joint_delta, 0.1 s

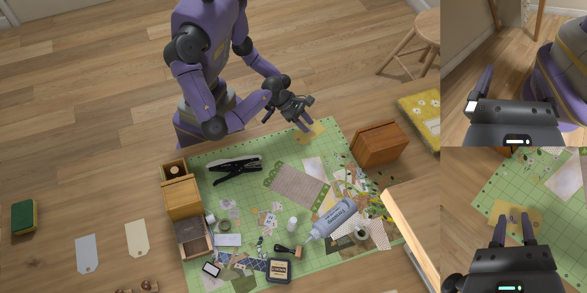R joints 56 35 -65 115 12 -84 -111, 457 -90 788, 74 -3 -67, -4 -100 0, 26. L joints 10 1 1 59 69 -93 44, 234 6 590, -21 -93 -30, -93 28 -22, 68. Torso joints 236. Camera 590 -787 1771, -30 43 -85, 88 47 -7

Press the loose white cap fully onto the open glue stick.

R512506510538518462499508
